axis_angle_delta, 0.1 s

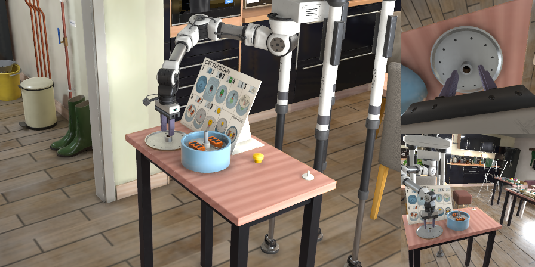R 734 -29 846, 0 0 -100, 16 -99 0, 47. Base. Camera 1495 1881 1763, -39 -82 -41, -91 42 1

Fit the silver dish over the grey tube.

position: -0.1 0.2 -0.2
base: 0.0 0.0 0.0
